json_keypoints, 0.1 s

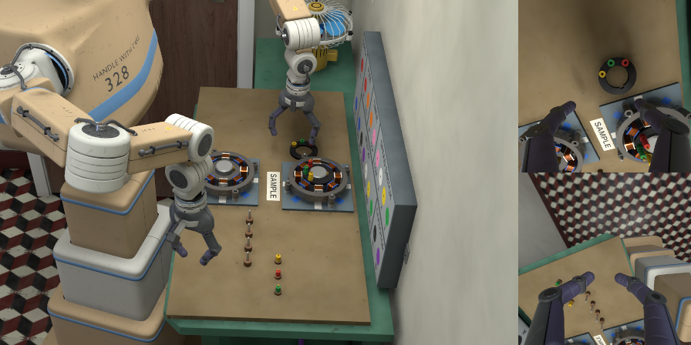R 342 -271 986, 0 0 -100, -99 14 0, 30, tips 0 -23 146, 0 23 146. L 413 273 908, -1 -1 -100, 100 -2 -1, 88, tips 0 53 146, 0 -52 147. Base. Camera 713 -1142 2049, -20 72 -66, 96 29 3
{"right": {"points": [342.2, -271.2, 1106.4, 366.7, -274.5, 986.4, 317.6, -267.3, 986.4], "thumb": [0.0, -23.3, 145.5], "index": [0.0, 22.9, 146.1]}, "left": {"points": [414.9, 274.9, 1027.6, 467.3, 272.2, 906.9, 359.2, 274.8, 908.3], "thumb": [0.0, 53.1, 146.0], "index": [0.0, -51.6, 146.7]}, "base": [0.0, 0.0, 0.000]}

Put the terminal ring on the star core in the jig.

{"right": {"points": [342.3, -270.9, 1106.4, 366.9, -274.3, 986.4, 317.5, -267.1, 986.5], "thumb": [0.0, -24.1, 145.9], "index": [0.0, 23.7, 146.5]}, "left": {"points": [436.9, 298.9, 1009.0, 490.7, 298.1, 888.8, 381.7, 299.1, 889.3], "thumb": [0.0, 53.4, 146.5], "index": [0.0, -52.1, 147.0]}, "base": [0.0, 0.1, 0.000]}
